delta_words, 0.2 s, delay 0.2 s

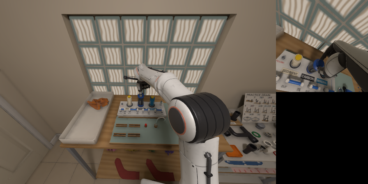R 25 501 682, -1 100 0, 17 0 98, 16, tips 17 41 176, 22 93 177, 9 64 89, -14 60 80, -31 59 72. Base. Camera 697, 0 58 81, 100 0 0

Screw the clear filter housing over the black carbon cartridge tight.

R right 0 cw 1 open 4t500496500i500503500m500500500r500500500l501500500 B500500500
